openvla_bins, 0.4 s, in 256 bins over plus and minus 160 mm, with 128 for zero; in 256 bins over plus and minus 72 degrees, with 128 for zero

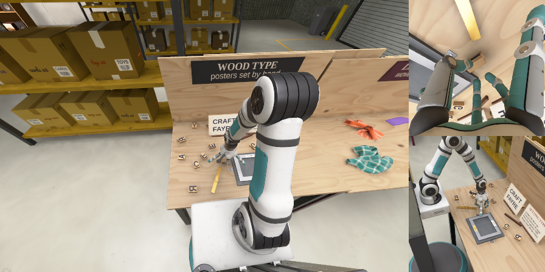R 143 143 887, 1 56 83, 8 -83 56, 34, tips 0 -26 147, 109 -35 133, 15 21 146, -14 20 146, -112 -36 130. Base. Camera 835, 0 -64 -77

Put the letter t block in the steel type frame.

128 134 135 126 128 128 56 128 128 128 128 128 128 128 128 128 128 128 128 128 128 128 128 128 128
